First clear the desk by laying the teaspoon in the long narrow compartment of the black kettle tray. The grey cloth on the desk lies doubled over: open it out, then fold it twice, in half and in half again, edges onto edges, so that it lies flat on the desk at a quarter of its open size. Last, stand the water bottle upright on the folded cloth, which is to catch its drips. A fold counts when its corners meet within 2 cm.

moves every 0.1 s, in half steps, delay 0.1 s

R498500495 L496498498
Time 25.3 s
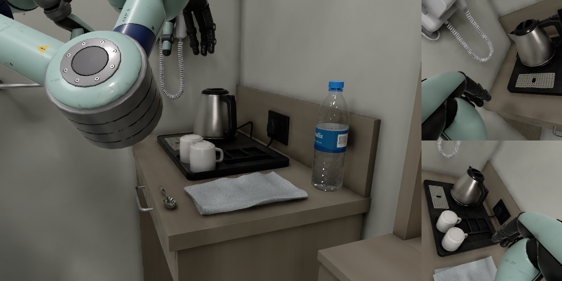C516 R488500409501600499544500590096t515488623i521606624m504606625r487607622e473511329 L417511478500600500455500410096t515512623i521394624m504394625r487393622e331464492

Rm500498500
Ri498500500m500481499r500489501 L500498496
Ri496500500m500456485r500458494
R499498497i495500500m502446462r502437467
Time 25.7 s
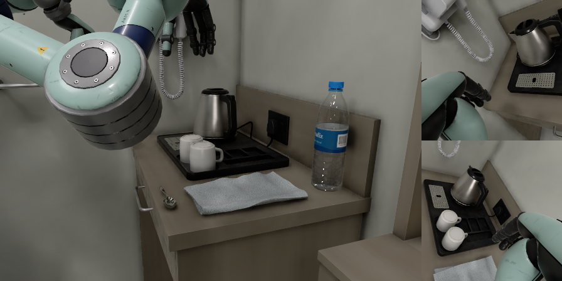C516 R488500409501600499544500590096t515488623i520606624m504592625r487598623e473511329 L417511478500600500455500410096t515512623i521394624m504394625r487393622e331464492

Rm502461457r503452448
Ri498500500m502484471r502481459
Rr501497481
Rm500499494r500499493
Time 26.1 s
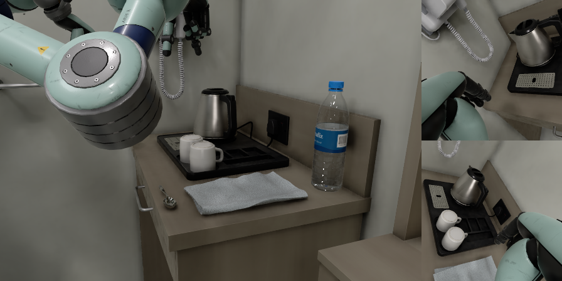C516 R489500409501600499544500590071t515488623i515605624m506544580r490540572e473511329 L417511478500600500456500410096t515512623i521394624m504394625r487393622e331464492

Rm500500495r500500495
hold
R496500498498496499500
R493502501496490498500
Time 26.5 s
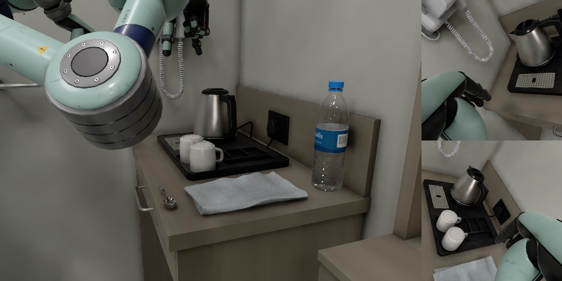C516 R489500409501600499544500590072t515488623i515606624m506543574r490540566e473511329 L417511478500600500455500410096t515512623i521394624m504394625r487393622e331464492

R491504505495486497500e514476509
R489506508494480499500e515476514
R487508509492472498500e515472514
R486512511488466497500e518468513
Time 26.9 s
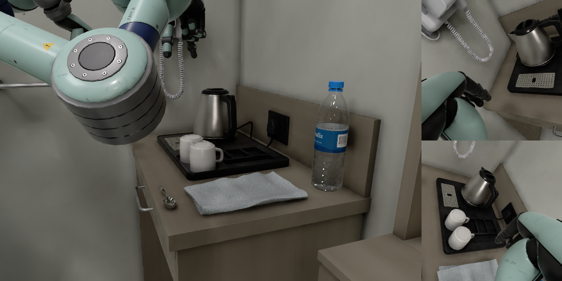C516 R487502411502600495532504595072t515488623i515606624m506543574r490540566e474510330 L417511478500600500455500410096t515512623i521394624m504394625r487393622e331464492

R483512512488462497500e519466516
R480514513488460497500e519466520
R481514511487454496500e520458519
R482518509487450496500e519458516
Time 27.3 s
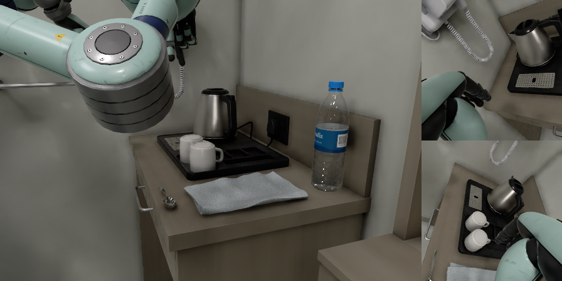C516 R484505414508599487505513599072t515488623i515606624m506543574r490540566e476508333 L417511478500600500455500410096t515512623i521394624m504394625r487393622e331464492

R483518507487448496500e519458516
R482518505487446498500e518458518
R484520501489444499500e516458517
R487520498491442500500e515462516
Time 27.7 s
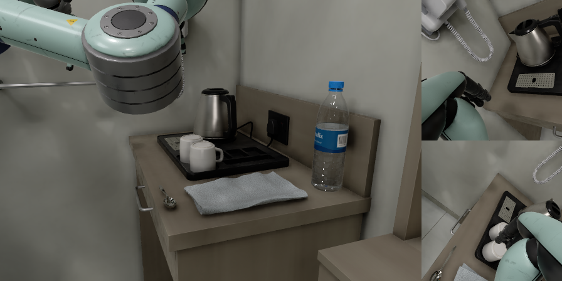C516 R482508416516597481472523593072t515488623i515606624m506543574r490540566e479503336 L417511478500600500455500410096t515512623i521394624m504394625r487393622e331464492

R490522493490444502500
R494520490492446503500e513466515
R495522487495448506500e511468514
R500520482497450507500e510450503
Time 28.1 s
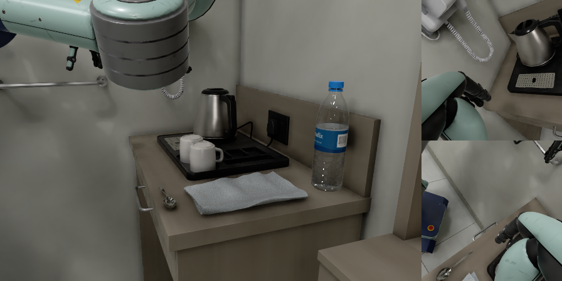C516 R480513417523596483433528569072t515488623i515606624m506543574r490540566e481497337 L417511478500600500455500410096t515512623i521394624m504394625r487393622e331464492

R507500486506452505500e508422493
R504518478505456509500e505458503
R504526473504460511500e507512519 L497498496
R504528478503460512500e511540528
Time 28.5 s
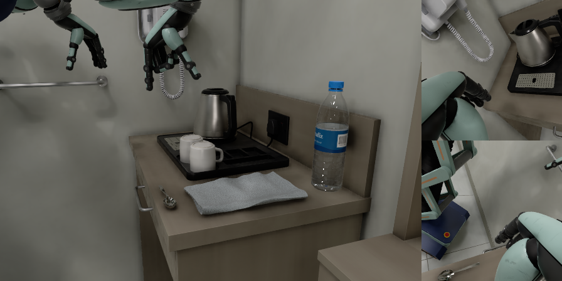C516 R481516416521597491412523543072t515488623i515606624m506543574r490540566e481479332 L417511478500600500456500410096t515512623i521394624m504394625r487393622e331464492

R509516482507464512500e511532528
R509516482510470511500e508526524
R507514481510474511500e507524517
R506512478510476511500e507524517
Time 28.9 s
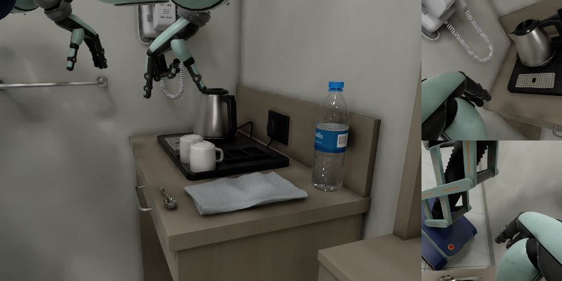C516 R483520414513599502403513521072t515488623i515606624m506543574r490540566e481478332 L417511479500600500455500410096t515512623i521394624m504394625r487393622e331464492

R508510479511480510500
R507512481511484510500
R508508484510488507500
R505506485508490506500
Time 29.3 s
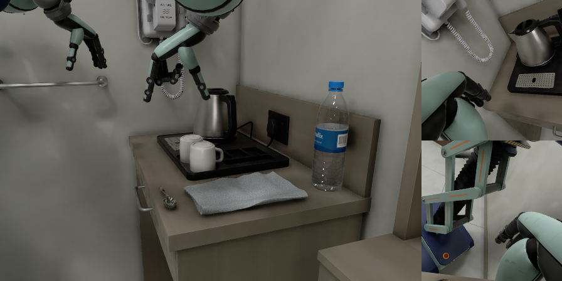C516 R484522411505599511400504508072t515488623i515606624m506543574r490540566e480476330 L417511478500600500455500410096t515512623i521394624m504394625r487393622e331464492

R502504486508492506500
R502504487507494503500
R503504490505496503500
hold
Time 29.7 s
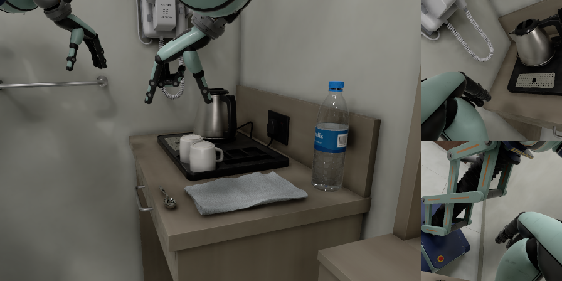C516 R485523410501599517400501503072t515488623i515606624m506543574r490540566e479473328 L417511478500600500455500410096t515512623i521394624m504394625r487393622e331464492

R498500495
hold
hold
hold
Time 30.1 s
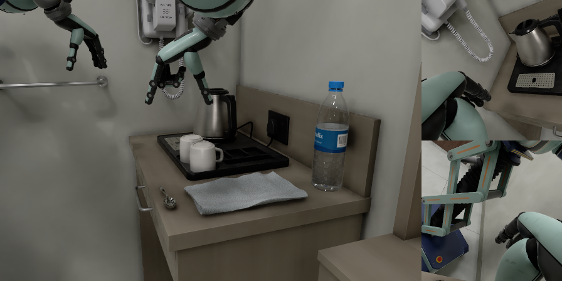C516 R485523410500599517400500502072t515488623i515606624m506543574r490540566e479473328 L417511478500600500455500410096t515512623i521394624m504394625r487393622e331464492

hold
R497500492e514540522
R496500489e511536519
Re511534519
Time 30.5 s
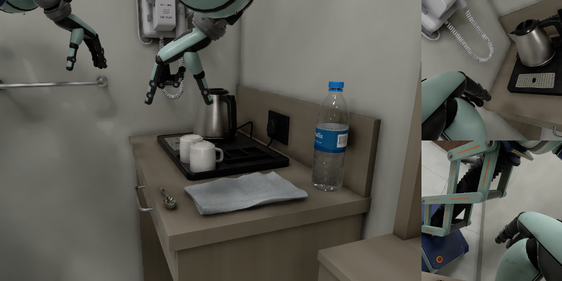C516 R485523409500599517400500502072t515488623i515606624m506543574r490540566e479473328 L417511478500600500455500410096t515512623i521394624m504394625r487393622e331464492

hold
hold
R498500495
R496504494500498500500t500502501i500499501
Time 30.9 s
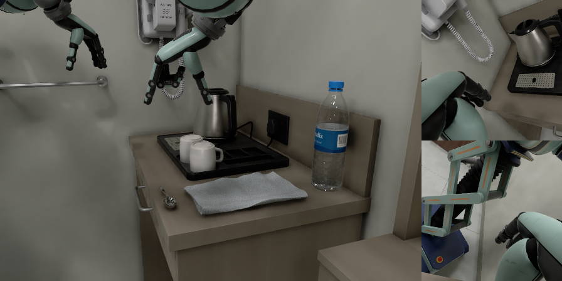C516 R485523409500598517400500502072t515488623i515606624m506543574r490540566e478474327 L417511478500600500456500410096t515512623i521394624m504394625r487393622e331464492

R492524498503492499500t500505501i500495501
R488544503504486500500t500508501i500492501
R485554508504484500500t500510501i500492501
R487556509504484500500t500511500i500493499
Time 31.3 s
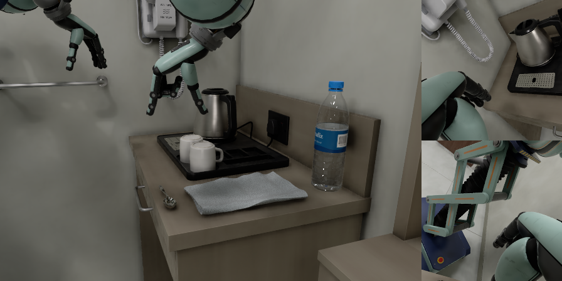C516 R483529410499598519400500495061t515493624i515595627m506543574r490540566e479475328 L417511478500600500455500410096t515512623i521394624m504394625r487393622e331464492

R488556507504484500500t500508500
R486556506504484502500i500498498
R483556507504484502500t500502499i500497499
R485554508504484500500t500506500i500493500
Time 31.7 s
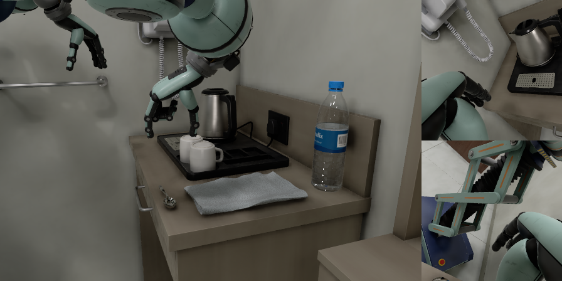C516 R481542413496598521401499484048t515504624i515589626m506543574r490540566e481481332 L417511478500600500455500410096t515512623i521394624m504394625r487393622e331464492

R485554508504484500500t500509500i500491500
R486554506504484500500t500511500i500490500
R488552506504484500500t500510500i500489500
R491548505504488500500t500509500i500489500
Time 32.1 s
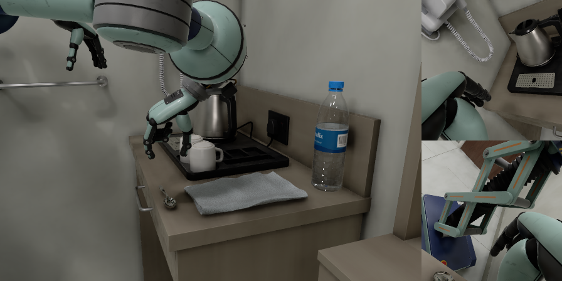C516 R478554415493597523404500472032t515514625i515578625m506543574r490540566e482489336 L417511478500600500455500410096t515512623i521394624m504394625r487393622e331464492

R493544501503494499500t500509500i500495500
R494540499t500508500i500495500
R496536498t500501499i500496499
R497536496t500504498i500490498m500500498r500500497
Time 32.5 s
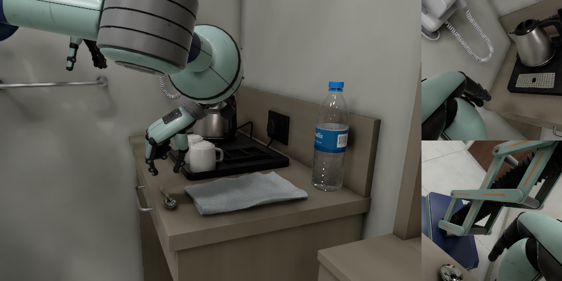C516 R477563416492597524405500468017t515524625i516569626m506543574r490540566e482494339 L417511478500600500455500410096t515512623i521394624m504394625r487393622e331464492

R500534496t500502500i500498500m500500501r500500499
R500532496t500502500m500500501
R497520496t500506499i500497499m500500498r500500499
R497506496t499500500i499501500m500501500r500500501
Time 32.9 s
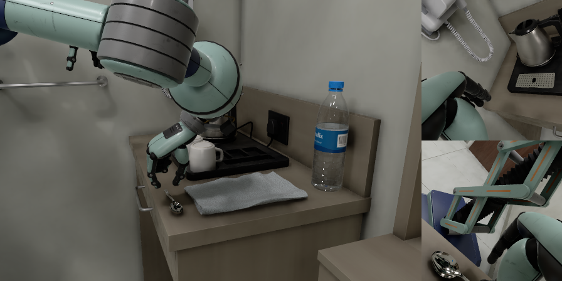C516 R477571416492597524405500468013t515527624i516566625m506543574r490540565e482498341 L417511478500600500455500410096t515512623i521394624m504394625r487393622e331464492

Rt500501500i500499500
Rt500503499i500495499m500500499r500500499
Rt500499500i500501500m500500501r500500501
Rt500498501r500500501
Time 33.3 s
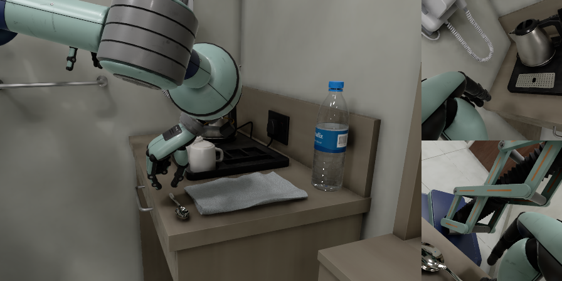C516 R477571416492597524405500468008t515530623i516562624m506544573r490540565e482499341 L417511478500600500455500410096t515512623i521394624m504394625r487393622e331464492

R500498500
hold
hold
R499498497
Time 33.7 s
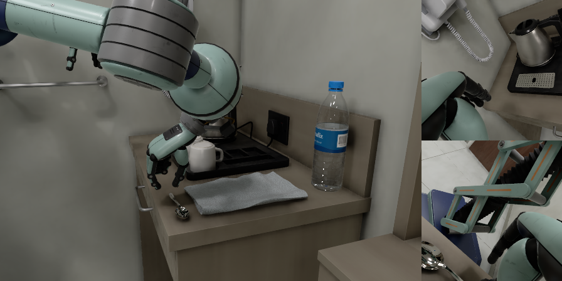C516 R477571417492597524405500468013t515527624i516566625m506544574r490540566e482499341 L417511478500600500455500410096t515512623i521394624m504394625r487393622e331464492

hold
hold
R511508481
R524518465502502501500
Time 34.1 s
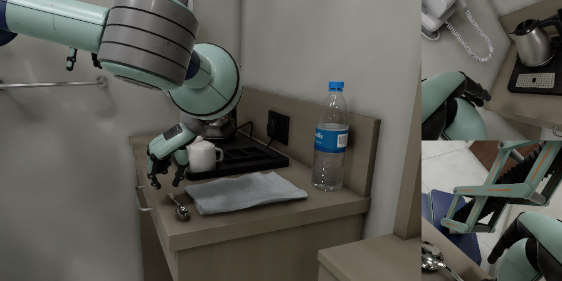C516 R477571417492597524405500468013t515527624i516566625m506544574r490540566e482499341 L417511478500600500455500410096t515512623i521394624m504394625r487393622e331464492

R529522458
R526522459500502500500
R518522471500502500500
R509520482
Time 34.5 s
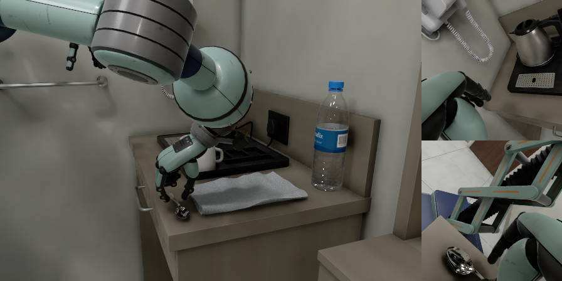C516 R483576409492597525405500469013t515527624i516566625m506544574r490540566e481497338 L417511478500600500455500410096t515512623i521394624m504394625r487393622e331464492

R502520492
R500518496
R499510497
hold
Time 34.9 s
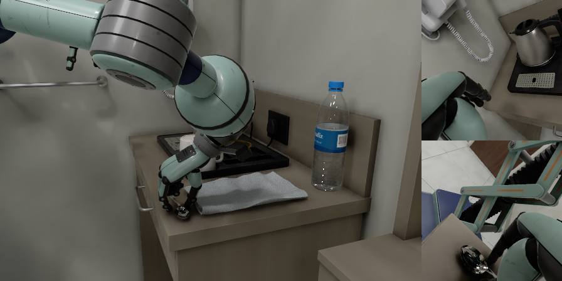C516 R484579408492597525405500470012t515528624i516566625m506544574r490540566e481498338 L417511478500600500455500410096t515512623i521394624m504394625r487393622e331464492

hold
Ri499501501
Rt500501501
R497496496t500504500i500497500
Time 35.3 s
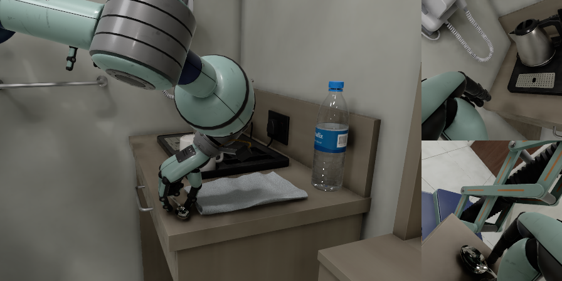C516 R484579408492597525405500470012t515527624i515565625m506544574r490540566e481498338 L417511478500600500455500410096t515512623i521394624m504394625r487393622e331464492

R496492498t500505500i500495500
Rt500506500
Ri500495500
Rt500505500i500495500
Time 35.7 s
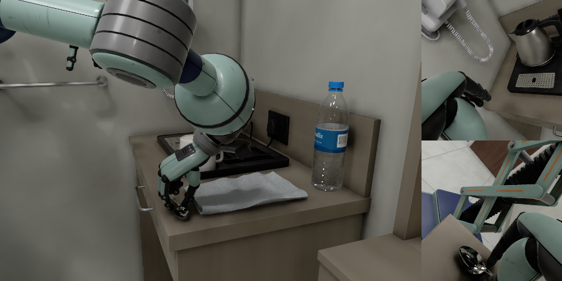C516 R484579408492597525405500470004t515533625i515561625m506544574r490540566e481498338 L417511478500600500455500410096t515512623i521394624m504394625r487393622e331464492

Rt500505500i500495500
Rt500505500i500495500
Rt500505500i501494500
Rt500501499i500496499
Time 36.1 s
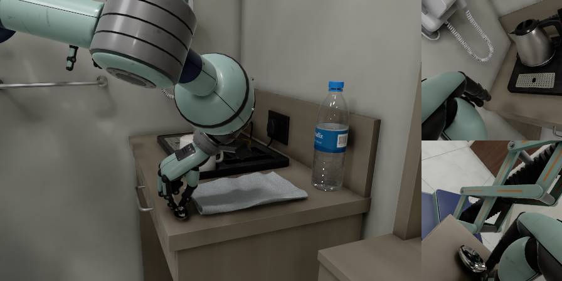C516 R484579408492597525405500470000t515538625i516556626m506544574r490540566e481498338 L417511478500600500455500410096t515512623i521394624m504394625r487393622e331464492

Rt501505498i501494498m500500499r500500499
Rt501510496i501491496m500500497r500500497
R500496496t501512496i501495497
R500484496t501511497i501496498m500500497r500500497
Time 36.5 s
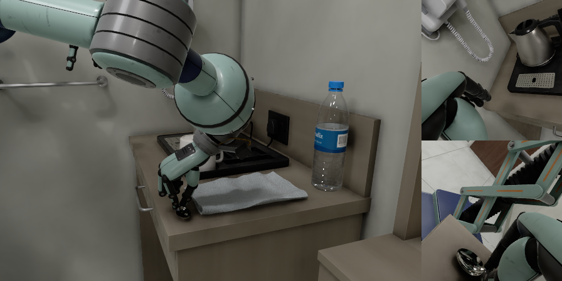C516 R484579408492597525405500470000t515537625i517551625m506544572r490540564e481498338 L417511478500600500455500410096t515512623i521394624m504394625r487393622e331464492

R499468497i501496498m500500497r500500497
R499450497t502511497i501496498m500500497
R497440496i500496498m500500497r500500497
R498458495
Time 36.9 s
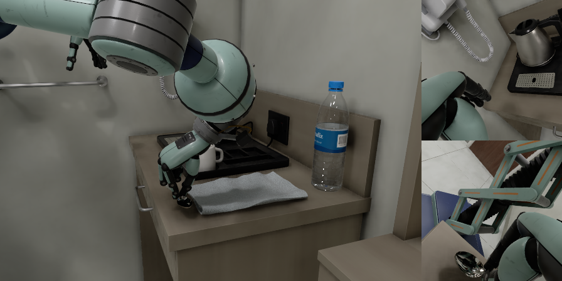C516 R484571408492597525405500470000t514537625i517552626m506544569r490540561e481494337 L417511478500600500455500410096t515512623i521394624m504394625r487393622e331464492

R497484496i501496498m500500497r500501497
R499498497
Ri501497498m500500497r500501498
hold
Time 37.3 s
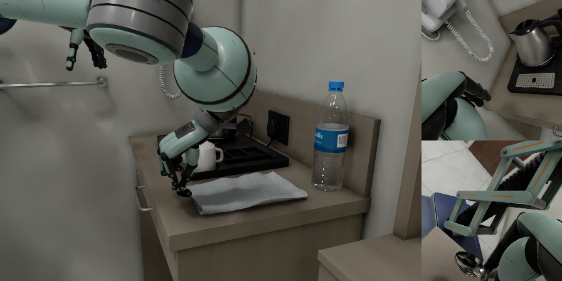C516 R484567408492597525405500470000t514537625i517552626m506544565r490541557e481491336 L417511478500600500455500410096t515512623i521394624m504394625r487393622e331464492

hold
R522492519500522500500t503511497i500496498m500501499r500501499
R546486542500542500500
R557482552500550500500
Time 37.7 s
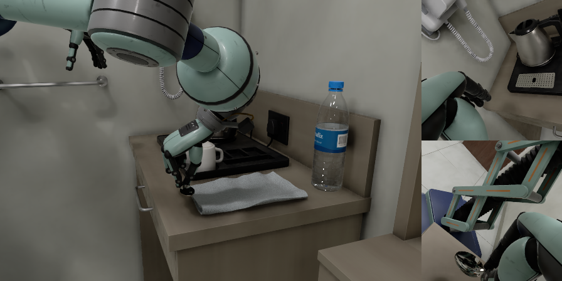C516 R488566411495597526402500480000t515537625i517552626m506545563r490542556e482492336 L417511478500600500455500410096t515512623i521394624m504394625r487393622e331464492

R556484554500550500500e504536542
R556482554501552498500
R554480553501552498500
R555482551501550498500
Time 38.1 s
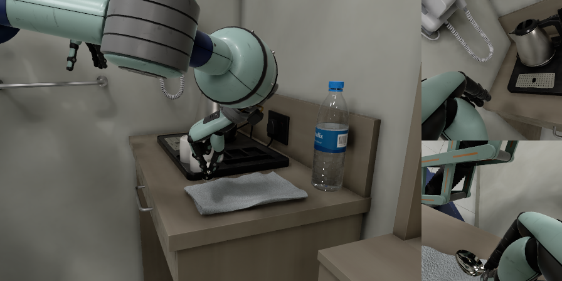C516 R501563423504597526401500517000t515537625i517552626m506545563r490543556e482496341 L417511478500600500455500410096t515512623i521394624m504394625r487393622e331464492

R554482553501550498500
R554484555501550498500t503511496i501497498r500501500
R551486556501552498500
R546488562501552498500
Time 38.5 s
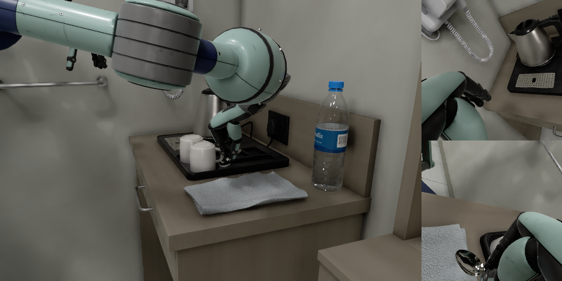C516 R513560435513597522415500552000t515537625i517552626m506545563r490543556e483499347 L417511478500600500455500410096t515512623i521394624m504394625r487393622e331464492

R538492567501550498500
R531498573501550498500
R527502577502552496500
R520506583502552496500
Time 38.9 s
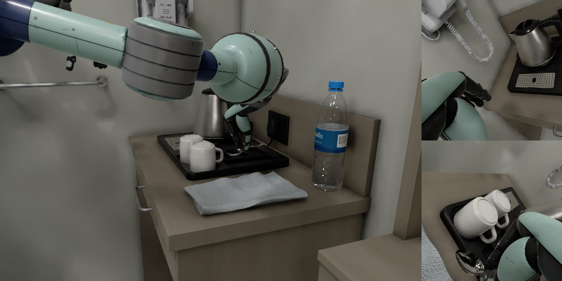C516 R522559450520597515440500580000t516537625i517552626m506545563r490543556e483504355 L417511478500600500456500410096t515512623i521394624m504394625r487393622e331464492

R515510585502550496500e493518588
R509514582501548498500
R505518573501544498500
R493530552501528498500
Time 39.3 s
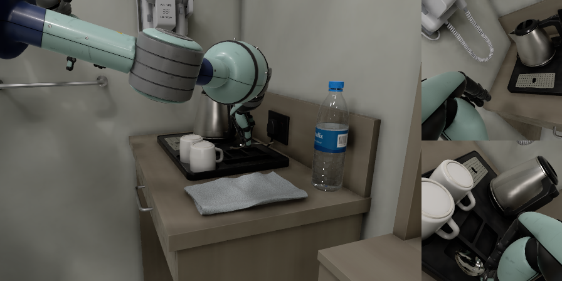C516 R527562467524597507473500596000t516537625i517552626m506545563r490543556e483506368 L417511478500600500456500410096t515512623i521394624m504394625r487393622e331464492

R486538529
R487528509
hold
hold
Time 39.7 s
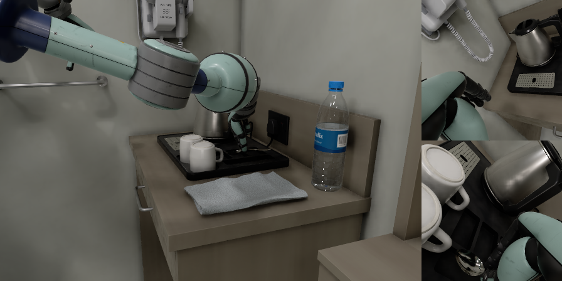C516 R525568473525597505481500598000t516537625i517552626m506545563r490543556e481510375 L417511478500600500455500410096t515512623i521394624m504394625r487393622e331464492

R497498496501500498500
hold
hold
R499512497500494500500
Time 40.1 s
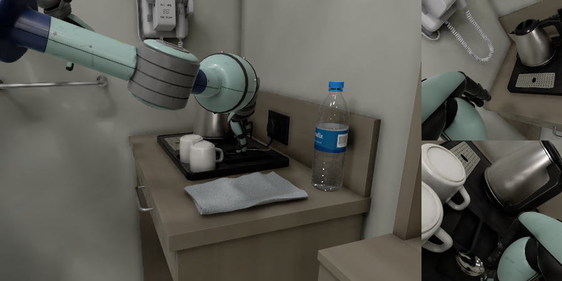C516 R525568473526597505481500598000t516537625i517552626m506545563r490543556e481510375 L417511478500600500455500410096t515512623i521394624m504394625r487393622e331464492

R499526497500490500500
R497530496500492500500
R497524496
R497518496
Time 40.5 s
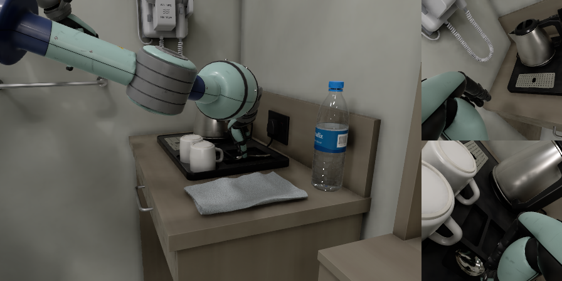C516 R525574474525597506475500597000t516537625i517552626m506545563r490543556e480512377 L417511478500600500455500410096t515512623i521394624m504394625r487393622e331464492

R498514495
hold
R497500496
hold
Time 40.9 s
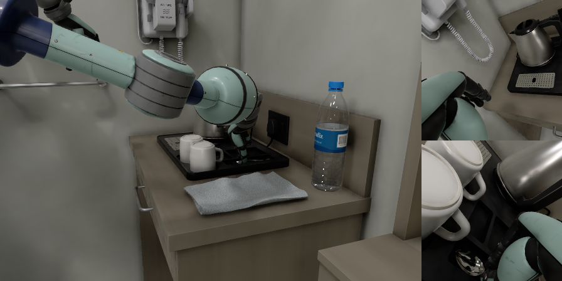C516 R526577474525597507475500597000t516537625i517552626m506545563r490543556e479514378 L417511478500600500455500410096t515512623i521394624m504394625r487393622e331464492

hold
Rt502509498i500498499
R497494496t501503499i500499500
Rt500499500i500501500
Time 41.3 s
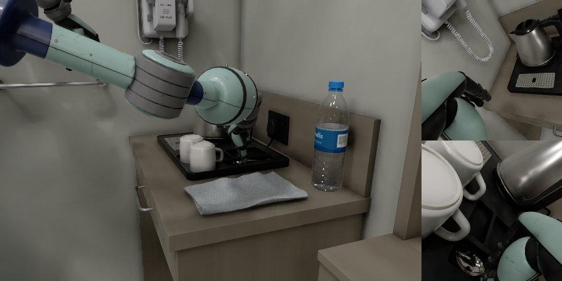C516 R526577474525597507476500597000t516536625i517552626m506545563r490543556e479514378 L417511478500600500455500410096t515512623i521394624m504394625r487393622e331464492

R498494495
R496494494t500499500i500501500
R498490495i500502501
R498486495t500497500i499505501
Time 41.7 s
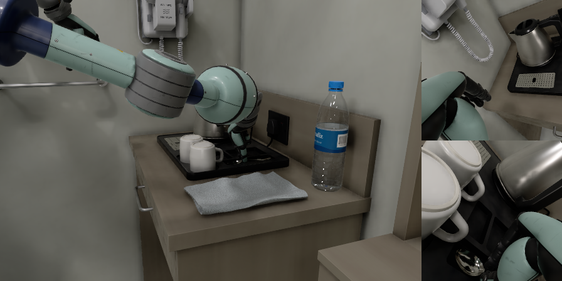C516 R526576474525597507476500597000t515535625i517552626m506545563r490543556e479514378 L417511479500600500455500410096t515512623i521394624m504394625r487393622e331464492

R498478495t500493499i499510500m500499503r500499503
R495464496t500493499i499510499m500499507r500497506
R497452496t500496500i499506500r500497507
R497464496500500500500t500501500i499502500m500500503r500499505
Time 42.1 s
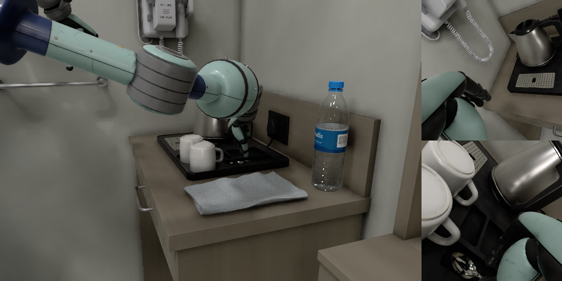C516 R526571473525597506476500597009t515529624i516562626m506544568r490541560e480512377 L417511478500600500455500410096t515512623i521394624m504394625r487393622e331464492

Rm500500502r500500504
R497498496t500503500m500500502
Rm500500502
R497496492500496500500t500499500i500502499m500500502r500500501
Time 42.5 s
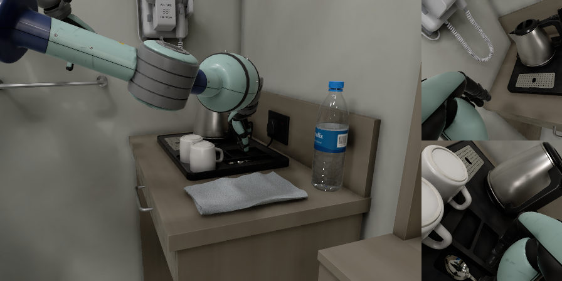C516 R526568473525597506475500597007t515531624i515562626m506544571r490540565e481510376 L417511478500600500455500410096t515512623i521394624m504394625r487393622e331464492

R496484467495482506500t500495500i500505500m500500502
R495474437490464511500t500493500i500507500m500500502
R494466424490456515500
R494466421489454517500
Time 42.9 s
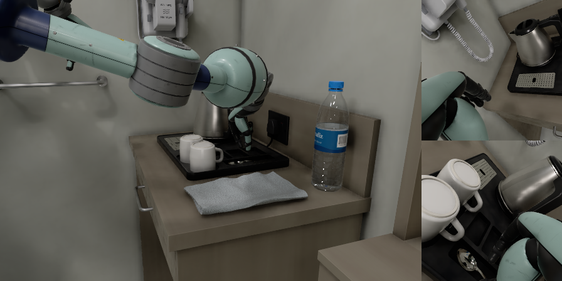C516 R525565468521598506462502593014t515527624i516567626m506544573r490540566e481509374 L417511479500600500455500410096t515512623i521394624m504394625r487393622e331464492

R491468422489452517500
R487470425489452517500
R483476430488454516500
R479482432489454514500
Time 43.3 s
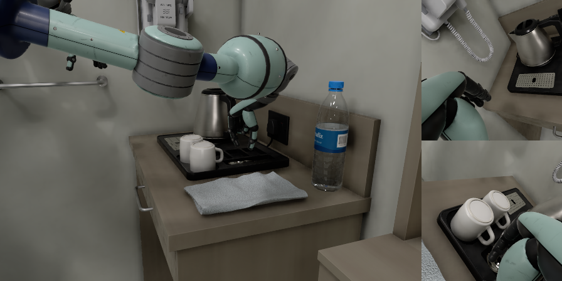C516 R523558450505600504430501571017t515524624i516569625m506544574r490540566e483505374 L417511478500600500455500410096t515512623i521394624m504394625r487393622e331464492

R473490436493452510500
R468498438496450505500e497492521
R463506440499450502500
R460510445499450502500
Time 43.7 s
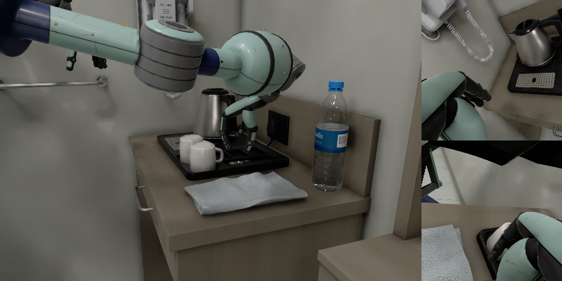C516 R517557438500600500409500542017t515524624i516569625m506544574r490540566e483503374 L417511478500600500455500410096t515512623i521394624m504394625r487393622e331464492

R458516449499450502500
R458516453499450502500
R457518450499450502500
R457518450499450502500
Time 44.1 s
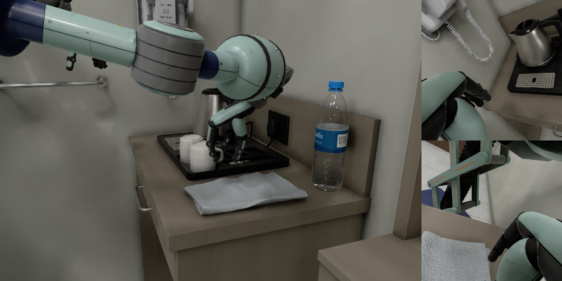C516 R509560428499600500400499506017t515524624i516569625m506544574r490540566e484504367 L417511478500600500455500410096t515512623i521394624m504394625r487393622e331464492

R459518451501450503500
R460520454501454503500
R472534466499468502500
R485546481500486500500
